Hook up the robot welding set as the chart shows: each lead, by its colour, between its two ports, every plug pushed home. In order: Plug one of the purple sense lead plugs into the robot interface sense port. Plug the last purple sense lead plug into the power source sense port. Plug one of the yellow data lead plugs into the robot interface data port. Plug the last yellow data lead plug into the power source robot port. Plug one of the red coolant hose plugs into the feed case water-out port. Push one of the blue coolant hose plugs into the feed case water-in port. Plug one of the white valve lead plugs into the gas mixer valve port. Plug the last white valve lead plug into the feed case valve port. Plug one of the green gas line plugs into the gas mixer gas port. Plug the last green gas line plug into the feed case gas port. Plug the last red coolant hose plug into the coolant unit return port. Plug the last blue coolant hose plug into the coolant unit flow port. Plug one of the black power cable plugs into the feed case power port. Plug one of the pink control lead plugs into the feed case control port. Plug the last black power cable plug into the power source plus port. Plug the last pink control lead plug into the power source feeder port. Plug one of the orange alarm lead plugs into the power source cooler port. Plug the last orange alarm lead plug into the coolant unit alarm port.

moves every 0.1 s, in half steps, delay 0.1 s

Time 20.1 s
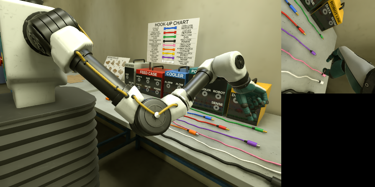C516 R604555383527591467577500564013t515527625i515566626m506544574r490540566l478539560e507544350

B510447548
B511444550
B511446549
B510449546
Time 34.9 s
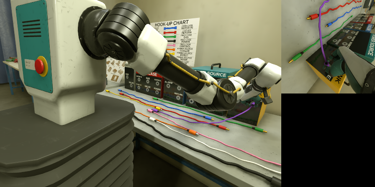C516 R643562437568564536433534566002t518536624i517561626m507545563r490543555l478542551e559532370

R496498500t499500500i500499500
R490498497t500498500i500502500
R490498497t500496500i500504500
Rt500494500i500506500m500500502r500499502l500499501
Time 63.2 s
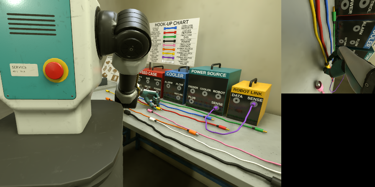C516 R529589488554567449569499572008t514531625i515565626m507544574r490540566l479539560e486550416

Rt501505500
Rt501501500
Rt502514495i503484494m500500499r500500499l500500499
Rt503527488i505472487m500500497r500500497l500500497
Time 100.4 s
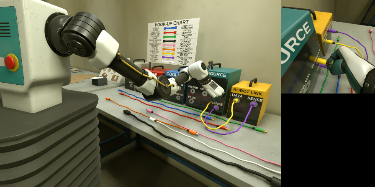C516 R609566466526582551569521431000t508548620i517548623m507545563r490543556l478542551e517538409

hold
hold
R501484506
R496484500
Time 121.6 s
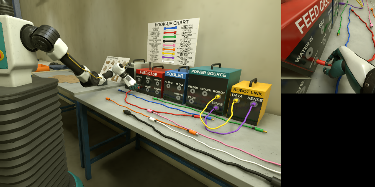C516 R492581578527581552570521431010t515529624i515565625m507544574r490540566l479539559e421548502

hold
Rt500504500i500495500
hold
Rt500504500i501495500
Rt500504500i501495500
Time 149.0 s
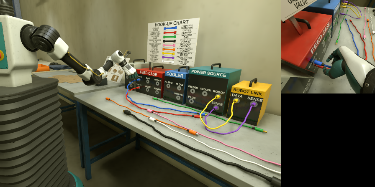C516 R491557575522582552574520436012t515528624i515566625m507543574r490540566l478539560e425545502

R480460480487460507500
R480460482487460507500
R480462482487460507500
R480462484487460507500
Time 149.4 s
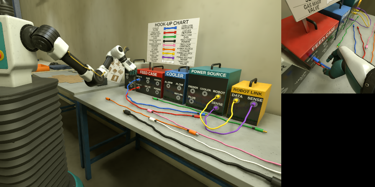C516 R487550571506587549587519455012t515528624i515566625m507543574r490540566l478539560e430545497

R482464484489462505500
R483472488491472505500
R489480491494482503500
R493488495496490502500
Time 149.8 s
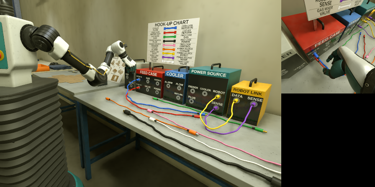C516 R483544568492590542595520476012t515528624i516566625m507543574r490540566l478539560e435543495

hold
hold
hold
B501500497
B502499488
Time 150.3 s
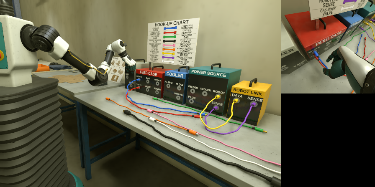C516 R482543568489591540596520480012t515528624i515566625m507543574r490540566l478539560e436543494

B504499475
B506498462
B508497450
B510497439
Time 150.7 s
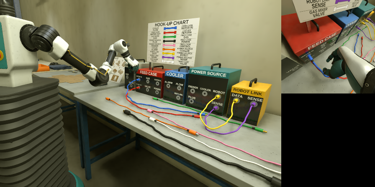C516 R490543560492591541594520473012t515528624i515566625m507543574r490540566l478539560e439543490

R498496498 B511496430
B512496425
B512495421
B513496420
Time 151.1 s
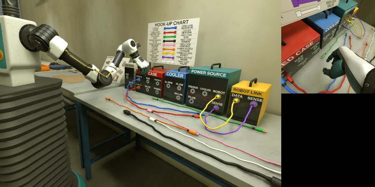C516 R510543534500591541588520456012t515528624i515566625m507543574r490540566l478539560e447543475

B512495422
B512496426
B511496431
B510497439
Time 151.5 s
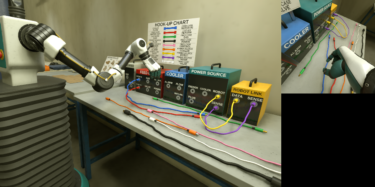C516 R527543499509591540576520438012t515528624i515566625m507543574r490540566l478539560e452543455

B508497450
B506498464
B503499477
B501500489
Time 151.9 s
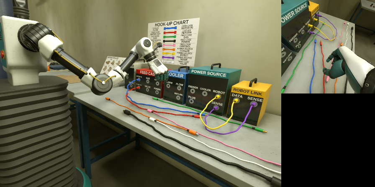C516 R533543475515591539566520427012t515528624i515566625m507543574r490540566l478539560e453543442

hold
hold
hold
hold
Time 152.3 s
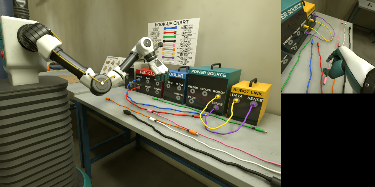C516 R533543471516591538564520426012t515528624i515566625m507543574r490540566l478539560e452543441

hold
hold
R496496496500494500500t500499500
R495498489498488500500
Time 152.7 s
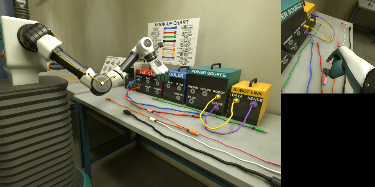C516 R534543471515591538564520426012t515528624i516566625m507543574r490540566l478539560e452543441

R496502479496478500500
R495504471496470500500
R496504467496464502500
R494506465494462503500
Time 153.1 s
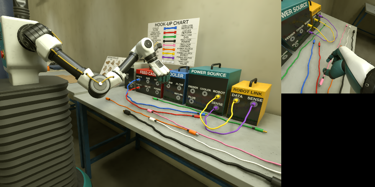C516 R533545467509592538575519437013t515527624i516566625m507543574r490540566l478539560e453543433

R494506465494462503500
R496508467494462503500
R496508469495462505500
R498510470495462507500
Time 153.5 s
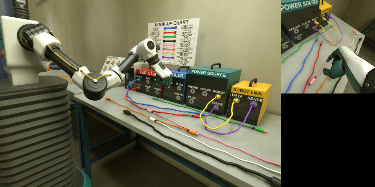C516 R532547460498594535588518457013t515527624i516566625m507543574r490540566l478539560e453538416

R498510470497462510500
R497510471499462510500
R497510471503462510500
R497512471505462509500
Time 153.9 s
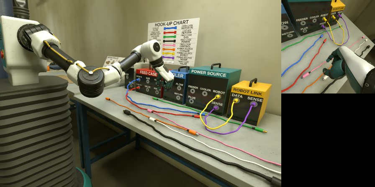C516 R532550455483594531595524480013t515527624i516566625m507543574r490540566l478539560e453531403

R497514471505462509500
R495514473507462507500
R495514473509462507500
R495518473511462505500
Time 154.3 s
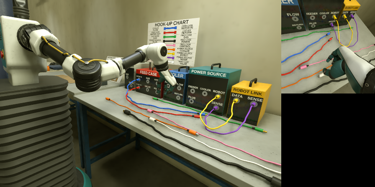C516 R531553449470591528595529506013t515527624i516566625m507543574r490540566l478539560e453522395

R497520473514464502500
R495522475516464500500
R495522473517464496500
R493524475517464494500
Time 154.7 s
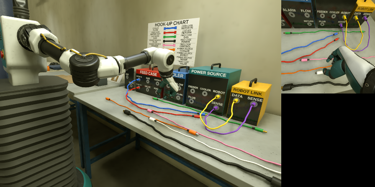C516 R530558444461588528590529532013t515527624i516566625m507543574r490540566l478539560e452517390

R493528475515466490500
R492532479516468486500
R492534481516468484500
R490536483514470482500
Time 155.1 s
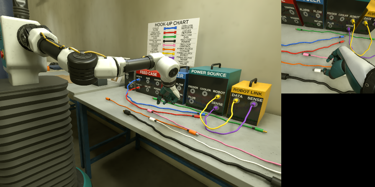C516 R530564440461588529582518554013t515527624i516566625m507543574r490540566l478539560e452515388

R489540489513472479500
R491540491511474479500
R493534495508480483500
R494522499505488489500
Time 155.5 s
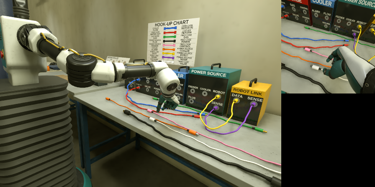C516 R529572437467590529572503570013t515527624i516566625m507543574r490540566l478539560e451517388

R494512501
R496502502500498498500
R496496500
hold
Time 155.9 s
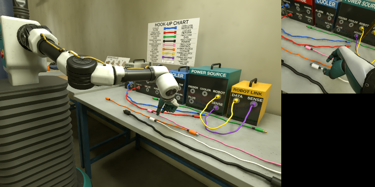C516 R529575437469591530569500572013t515527624i516566625m507543574r490540566l478539560e450519388

hold
R491504505504502502500
R483512510509502509500
R472528517516504516500
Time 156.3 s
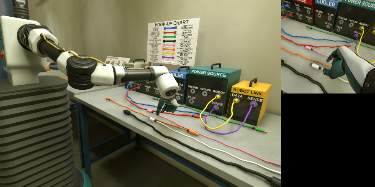C516 R528576438469590531570500572013t515527624i516566625m507543574r490540566l478539560e450519388

R467536522520504520500
R467542520518504518500
R476538517514504514500
R483534508
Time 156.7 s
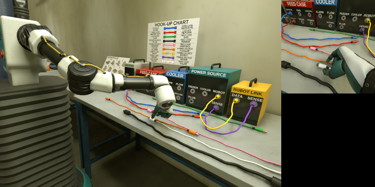C516 R523583442459581542571500570013t515527624i516566625m507543574r490540566l478539560e449524391

R490530503
R494522499500500500500
R496514502
R498506502
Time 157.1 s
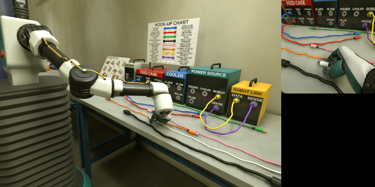C516 R521589442458579544572500569013t515527624i516566625m507543574r490540566l478539560e449528394

hold
Ri499501500
Rt498505500i499496500
Ri500496500
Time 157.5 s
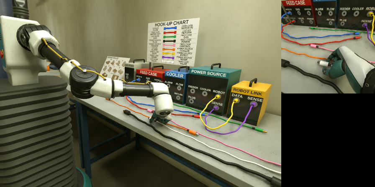C516 R521589442457579544572500570013t516527624i516566625m507543574r490540566l478539560e449529395

Ri500495500
Rt499505500i501494500
Ri500494500
Rt498505500
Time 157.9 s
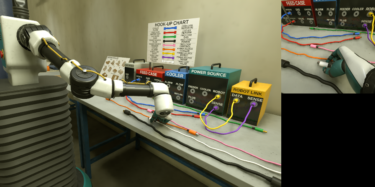C516 R521589443458579545572499569007t517531625i516562626m507543574r490540566l478539560e449529395

Rt500513496i502486495m500500499r500500499l501500499
Rt501526489i504474488m500500497r500500497l501500497
Rt503536482i507465480
Ri506467481m500500497r500500497l501500497
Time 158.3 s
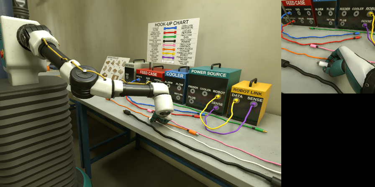C516 R521589442458579544572500569004t518533624i518559626m507543572r490540564l479539558e449529395

Ri504466481m500500497r500500497l501500497
Rm500500497
R496502500m500500497r500500497l500500498
Rm500500497r500500497l500500498
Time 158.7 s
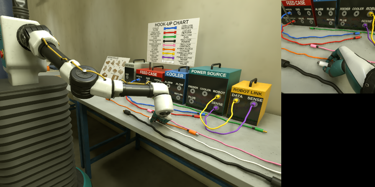C516 R521589442458579544572499569003t517533624i516559625m507544569r490540561l479539555e449529395

R496496502500500502500
R496486502499500506500m500500497r500501498l500501498
R498468504501502510500
R499444506500506518500t502529488i505472487m500500497r500501498
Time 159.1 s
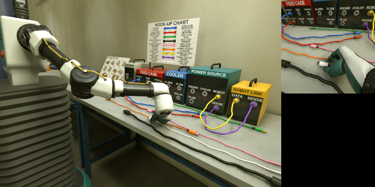C516 R521588443456578545572501569003t517533624i516559625m507544565r490540558l479540552e449529395

R499426508497508524500t500521493i503479492l500501499
R501418512493510529500t500517494i503483494m500501498r500501498
R500414518488512531500l500501499
R499412526484514532500r499502499l500501499
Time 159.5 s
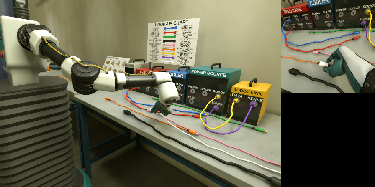C516 R522575444446571545575515565004t516533624i516560626m507544563r490541556l478541551e451525394

R496414532481514528500t501519494i502480492
R494418536477516523500t502522492i503476490l500501500
R492428535478514518500t503526490i504474488r500501500
R493446527483510510500t504529488i506471486
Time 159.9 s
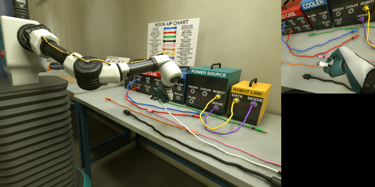C516 R521559450438566542576537554004t515533624i515560626m507545562r490543556l478542550e454521395

R496466518491506505500t504532485i506468483
Rt505535483i506465481
R496494502t504529488i505471486m500501500
Rt503520492i503479491m500501499r500501499
